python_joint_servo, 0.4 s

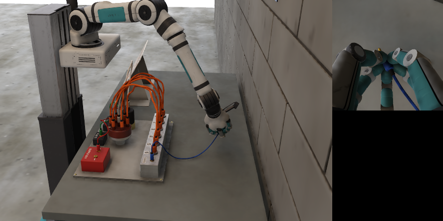R joints 25 72 74 54 45 51, 680 -135 58, 28 50 -82, -40 -71 -57, 12, tips 0 -16 143, 11 -4 146, 10 10 143, -8 9 143, -11 -3 146. Torso joints 867. Base. Camera 569 -1590 832, -8 90 -42, 100 10 0
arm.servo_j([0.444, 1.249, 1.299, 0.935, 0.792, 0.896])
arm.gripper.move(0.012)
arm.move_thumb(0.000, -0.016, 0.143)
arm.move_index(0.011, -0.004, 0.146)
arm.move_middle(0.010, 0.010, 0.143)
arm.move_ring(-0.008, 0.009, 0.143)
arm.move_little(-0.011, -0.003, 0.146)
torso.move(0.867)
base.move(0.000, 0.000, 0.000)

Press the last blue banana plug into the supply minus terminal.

arm.servo_j([0.476, 1.078, 1.438, 0.873, 0.810, 0.790])
arm.gripper.move(0.000)
arm.move_thumb(0.000, -0.004, 0.137)
arm.move_index(-0.018, 0.005, 0.123)
arm.move_middle(-0.007, -0.006, 0.128)
arm.move_ring(0.007, -0.006, 0.128)
arm.move_little(0.016, 0.006, 0.125)
